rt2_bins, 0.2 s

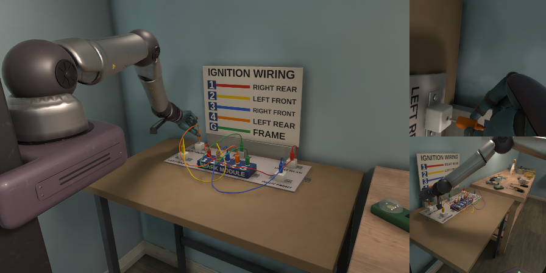R 817 109 81, 39 -61 -69, 84 55 -1, 4, tips 16 32 125, 16 56 126, 7 45 64, -10 42 57, -21 41 52. Base. Camera -294 -489 503, 84 43 -33, 44 -90 -5

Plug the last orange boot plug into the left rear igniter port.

0 128 128 125 128 128 128 255 128 128 128 128 128 128 128 128 128 128 128 128 128 128 128 128 128 128
